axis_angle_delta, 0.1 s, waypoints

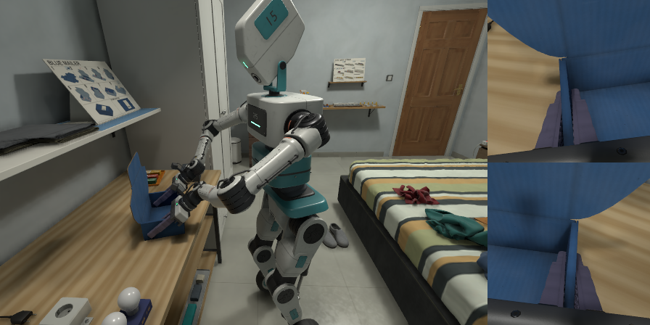R 578 -211 28, 80 -5 -60, -7 -100 0, 10. L 592 28 30, 81 -5 -58, -6 -100 0, 10. Base. Camera 461 860 616, -27 -89 -37, -95 31 -3

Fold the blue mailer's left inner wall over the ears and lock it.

right position: 0.1 -0.2 -1.7; rotation: 0.01 -0.98 -0.20 3.5; gripper: 0.9
left position: 0.2 -0.1 -1.9; rotation: -0.18 -0.97 -0.19 2.4; gripper: 0.9
base: 0.0 0.0 0.0
